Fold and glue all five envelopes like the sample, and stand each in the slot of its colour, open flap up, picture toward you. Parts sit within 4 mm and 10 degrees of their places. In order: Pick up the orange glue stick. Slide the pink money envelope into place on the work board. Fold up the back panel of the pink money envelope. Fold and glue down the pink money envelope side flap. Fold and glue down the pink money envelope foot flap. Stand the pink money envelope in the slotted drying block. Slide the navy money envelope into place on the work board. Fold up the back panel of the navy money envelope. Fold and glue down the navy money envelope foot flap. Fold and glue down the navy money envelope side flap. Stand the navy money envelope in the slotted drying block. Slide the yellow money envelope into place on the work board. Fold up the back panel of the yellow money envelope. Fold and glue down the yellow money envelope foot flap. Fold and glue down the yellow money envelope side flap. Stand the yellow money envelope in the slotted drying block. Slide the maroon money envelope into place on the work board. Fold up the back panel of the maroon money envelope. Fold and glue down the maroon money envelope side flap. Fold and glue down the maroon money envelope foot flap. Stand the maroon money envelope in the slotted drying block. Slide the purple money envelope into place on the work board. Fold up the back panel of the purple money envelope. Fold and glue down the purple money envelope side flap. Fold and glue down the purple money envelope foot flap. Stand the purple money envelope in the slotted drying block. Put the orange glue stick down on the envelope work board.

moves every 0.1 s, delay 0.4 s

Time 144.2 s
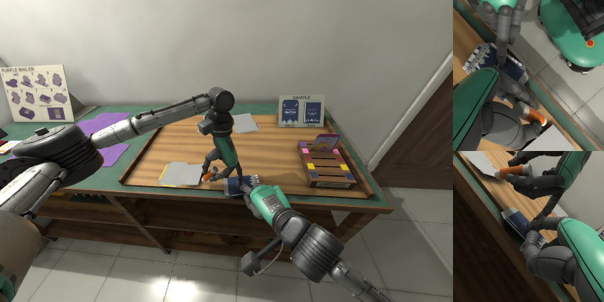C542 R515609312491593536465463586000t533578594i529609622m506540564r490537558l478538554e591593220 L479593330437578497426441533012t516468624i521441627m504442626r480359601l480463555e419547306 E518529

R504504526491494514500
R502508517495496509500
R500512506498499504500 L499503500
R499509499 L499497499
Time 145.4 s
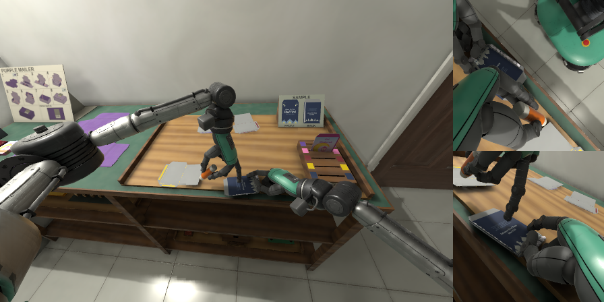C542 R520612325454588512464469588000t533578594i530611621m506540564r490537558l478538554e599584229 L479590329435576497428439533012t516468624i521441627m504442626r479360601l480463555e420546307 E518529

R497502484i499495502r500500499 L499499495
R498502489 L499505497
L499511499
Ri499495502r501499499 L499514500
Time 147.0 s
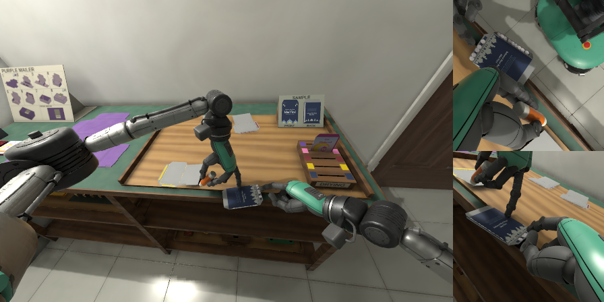C542 R529608309455588512464469588000t533578594i529609622m506540564r491537559l478538554e609577214 L478593326437577497426441533012t516468624i521441627m504442626r481359601l480463555e416548305 E518529

hold
hold
hold
hold
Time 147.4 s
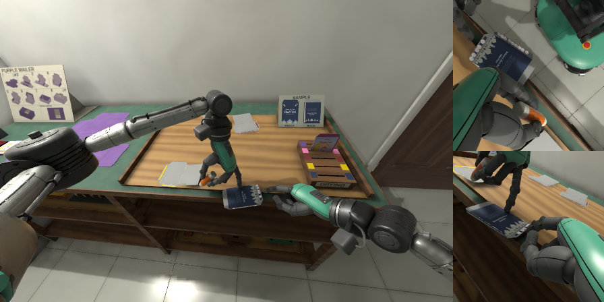C542 R530609308454588512464470588000t533578594i529610621m506540564r491537559l478538554e610576213 L478593326437577497426441533012t516468624i521441627m504442626r481359600l480463555e416548305 E518529

R503507498
R505513497
R503514498
R499511499
R496506500
R494502500
R494500500
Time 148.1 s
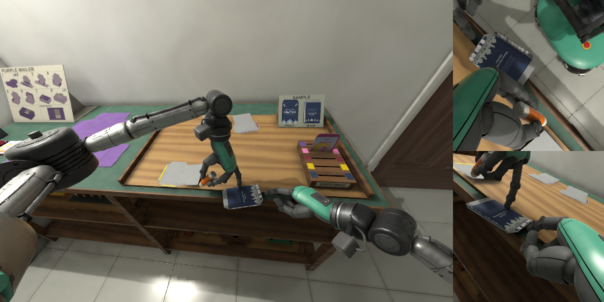C542 R531611307455588512464470588000t533578594i529610621m506540564r491537559l478538554e611576211 L478593326437577497426441533012t516468624i521441627m504442626r481359600l480463555e417548305 E518529

R494499500
R496497500
R497495500
R497495500
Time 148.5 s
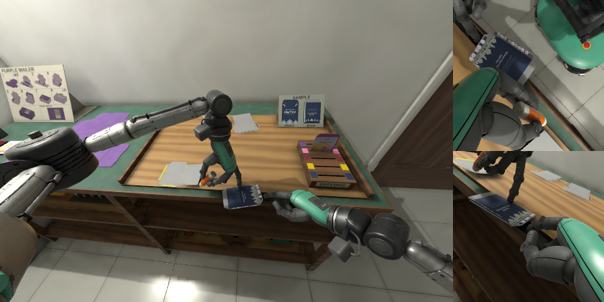C542 R530614307454588512463470588000t533578594i529610621m506540564r491537559l478538554e610577211 L478593326437577497426441533012t516468624i521441627m504442626r481359600l480463555e417548305 E518529

R497494500
R496494500
R495495500
R494497500
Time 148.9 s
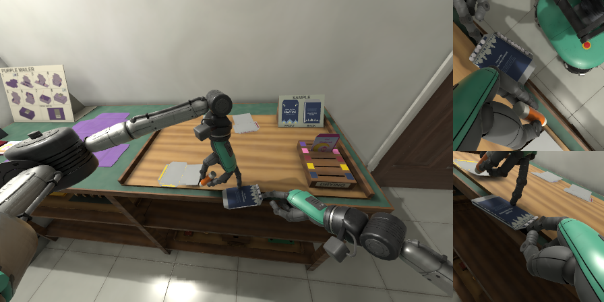C542 R528613307455588512464470588000t533578594i528610622m506540564r491537559l478538554e609578212 L478593326437577497426441533012t516468624i521441627m504442626r481359600l480463555e416548305 E518529

R493498499i502502499
R493500499
R494501500
R495504500
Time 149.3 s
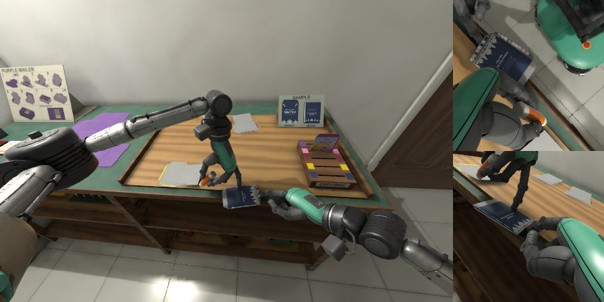C542 R527611307455588512464470588000t533578594i528609622m506540564r491537559l478538554e609578212 L478593326437577497426441533012t516468624i521441627m504442626r481359601l480463555e416548305 E518529

R497505500
R498506500
R499506500i500499500
R500504500i500499501
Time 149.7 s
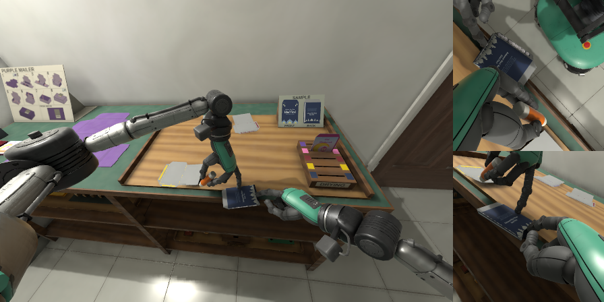C542 R524611306454588512464470588000t533578594i529610621m506540564r491537559l478538554e607580213 L478593326437577497426441533012t516468624i521441627m504442626r481359601l480463555e416548305 E518529

R501502500i499498501
R500495501
R498488501i499496502
R494482499501504498500i499496501
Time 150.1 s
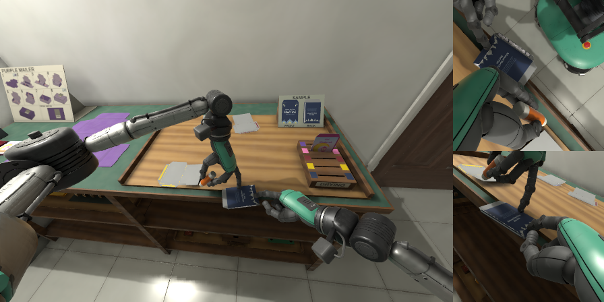C542 R523613306454588512464469588000t533578594i530612620m506540564r491537559l478538554e606581213 L478593326437577497426441533012t516468624i521441627m504442626r480360601l480463555e416548305 E518529

R491482496503509496500i500499500e493508497
R489488495505512494500e486516494
R488495495506513494500
R487499495507514494500i500501500
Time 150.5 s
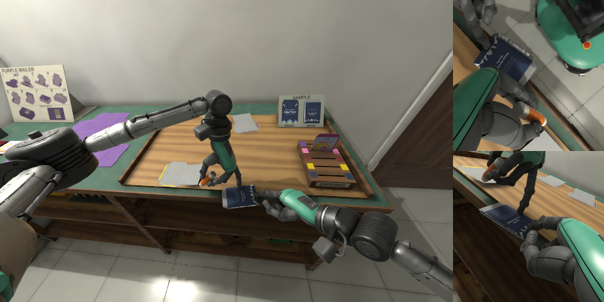C542 R523610306454588512464469588000t533578594i529610621m506540564r491537559l478538554e607581213 L478593326437577497426441533012t516468624i521441627m504442626r480360601l480463555e416548305 E518529

R487499496507514493500
R487499496506515493500
R487500495506515493500
R487500495507514493500
